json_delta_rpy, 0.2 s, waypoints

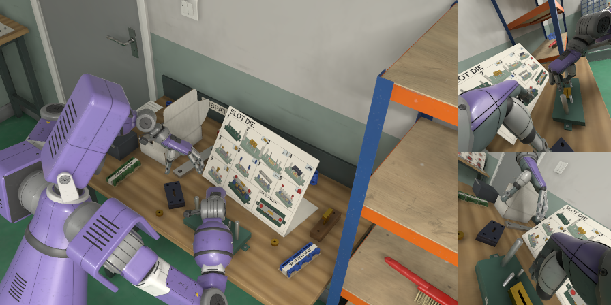R 517 -97 83, 21 15 -97, 79 56 26, 0, tips 21 44 80, 17 49 125, 6 43 74, -10 40 66. L 543 59 149, -12 -21 -97, -58 81 -10, 96, tips 15 12 123, 21 -106 124, 4 -106 125, -13 -107 122. Base. Camera -361 -878 1398, 58 47 -67, 63 -78 -1

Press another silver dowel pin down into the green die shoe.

{"right": {"position": {"x": -0.6, "y": -12.3, "z": 2.9}, "rotation": {"roll": 0.0, "pitch": 0.0, "yaw": -9.1}, "thumb": {"thumb_x": 0.0, "thumb_y": 0.0, "thumb_z": -0.1}, "index": {"index_x": 0.0, "index_y": -0.6, "index_z": -0.2}, "middle": {"middle_x": 0.0, "middle_y": -0.2, "middle_z": 0.1}, "ring": {"ring_x": 0.0, "ring_y": 0.0, "ring_z": -0.1}}, "left": {"position": {"x": 7.4, "y": 3.8, "z": -2.7}, "rotation": {"roll": 0.5, "pitch": -0.7, "yaw": -1.0}}}
